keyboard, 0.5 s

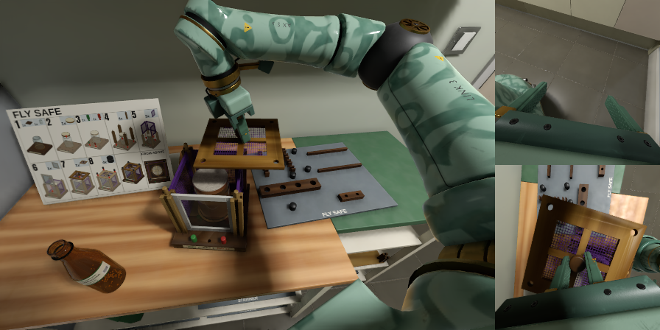R -14 257 372, 24 96 12, 47 0 -88, 27. L -223 882 -388, 32 71 -63, -93 13 -34, 110. Base. Head -27 44. Camera 1350, 0 70 72, 100 0 0

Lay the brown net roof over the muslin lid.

R> a72 f14 s35 e1 x26
